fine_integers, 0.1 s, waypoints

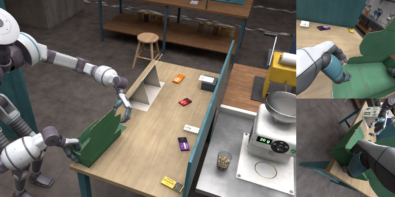R 624 -134 809, 43 -16 -89, 8 99 -14, 3, tips 22 48 152, 29 73 153, 6 70 153. L 711 229 867, -20 -71 -67, -98 15 13, 42, tips 22 -27 153, 29 -89 154, 6 -90 154. Base. Camera 1396 -1085 2135, -27 75 -60, 93 36 3
62437,-13444,80888,691,26851,-2139,308,2152,4780,15193,2927,7259,15263,562,6996,15313,71098,22918,86696,15983,-17541,5593,4187,2171,-2697,15294,2948,-8896,15418,599,-8953,15417,0,0,0

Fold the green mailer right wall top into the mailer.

62439,-13468,80864,1916,26858,-590,0,2224,5107,15087,2934,7064,15177,561,6760,15237,71098,22949,86694,15972,-17577,5630,4272,2181,-2687,15292,2948,-8969,15453,598,-8977,15398,-5,42,2
